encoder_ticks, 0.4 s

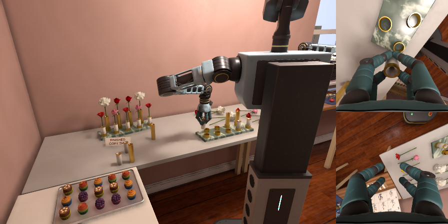R joints 107 65 -102 87 -83 94 111, 502 -388 1136, 0 0 -100, 0 100 0, 32, tips 19 -24 131, 19 24 131, -19 24 131, -19 -24 131. L joints 37 69 -64 124 -118 80 -78, 350 259 918, -1 0 -100, -66 -75 0, 0, tips 19 6 130, 19 -5 131, -19 -3 129, -19 4 129. Torso joints 810. Base. Camera -831 439 1442, 93 4 -35, 3 -100 -3
3268,2787,885,3036,1103,3115,3315,32,19,-24,131,19,24,131,-19,24,131,-19,-24,131,2470,2832,1314,3462,702,2959,1163,0,19,6,130,19,-5,131,-19,-3,129,-19,4,129,810,0,0,2048

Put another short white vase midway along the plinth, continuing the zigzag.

3268,2788,885,3038,1103,3115,3315,32,19,-23,131,19,24,131,-19,24,131,-19,-24,131,2537,2552,1270,3356,628,3082,1261,0,19,-1,127,19,8,124,-19,5,125,-19,-5,125,810,0,0,2048
